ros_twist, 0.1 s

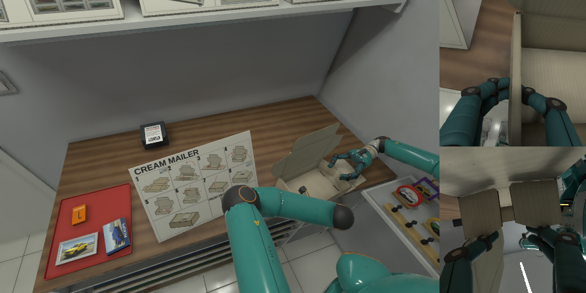R 472 -290 919, -14 96 -24, -99 -11 11, 47, tips 0 -32 145, 12 30 146, -12 34 147. L 414 -60 866, 57 3 -82, 14 -99 5, 3, tips 0 10 142, 12 -10 144, -12 -10 144. Base. Camera 175 320 1605, 62 -20 -76, -30 -96 1

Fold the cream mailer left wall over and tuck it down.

right_twist: {linear: {x: 0.000, y: 0.000, z: 0.000}, angular: {x: 0.00, y: 0.00, z: 0.00}}
right_gripper: {position: 0.051}
right_thumb: {thumb_x: 0.000, thumb_y: 0.000, thumb_z: 0.000}
right_index: {index_x: 0.000, index_y: 0.000, index_z: 0.000}
right_middle: {middle_x: 0.000, middle_y: 0.000, middle_z: 0.000}
left_twist: {linear: {x: 0.000, y: 0.000, z: 0.000}, angular: {x: 0.00, y: 0.00, z: 0.00}}
left_gripper: {position: 0.000}
left_thumb: {thumb_x: 0.000, thumb_y: 0.000, thumb_z: 0.000}
left_index: {index_x: 0.000, index_y: 0.000, index_z: 0.000}
left_middle: {middle_x: 0.000, middle_y: 0.000, middle_z: 0.000}
cmd_vel: {linear: {x: 0.000, y: 0.000}, angular: {z: 0.00}}
